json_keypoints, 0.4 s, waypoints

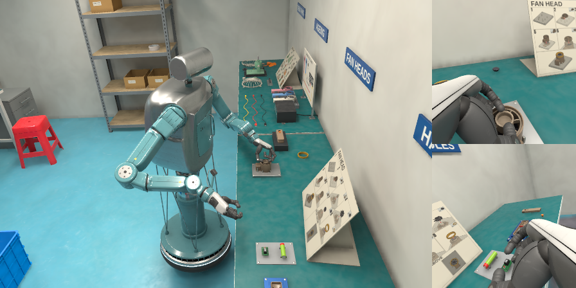R 459 -463 148, 78 38 -50, 44 -90 0, 17, tips 17 24 106, 17 69 107, 7 44 74. L 460 35 58, 16 -61 -77, -97 -25 -1, 13, tips 18 -27 107, 17 -66 108, 6 -45 63. Base. Camera 737 -1438 1045, -31 81 -50, 95 31 -7
{"right": {"points": [365.5, -508.7, 207.8, 450.6, -446.2, 147.8, 466.8, -479.3, 147.7], "thumb": [17.1, 24.4, 106.1], "index": [17.2, 69.0, 107.2], "middle": [6.6, 43.7, 74.0]}, "left": {"points": [440.6, 108.9, 150.6, 443.8, 31.0, 57.8, 476.2, 39.3, 58.0], "thumb": [18.1, -26.7, 106.8], "index": [17.5, -65.6, 108.2], "middle": [6.2, -44.7, 63.1]}, "base": [0.0, 0.0, 0.000]}

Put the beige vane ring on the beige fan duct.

{"right": {"points": [365.1, -508.4, 208.0, 450.1, -445.8, 148.1, 466.4, -478.9, 148.0], "thumb": [17.0, 24.4, 106.1], "index": [17.2, 69.2, 107.3], "middle": [6.7, 43.7, 74.1]}, "left": {"points": [440.7, 108.6, 150.4, 442.2, 30.3, 57.6, 477.9, 39.5, 57.8], "thumb": [17.7, -23.9, 106.9], "index": [17.3, -68.1, 108.3], "middle": [6.2, -43.7, 63.9]}, "base": [0.1, 0.0, 0.000]}
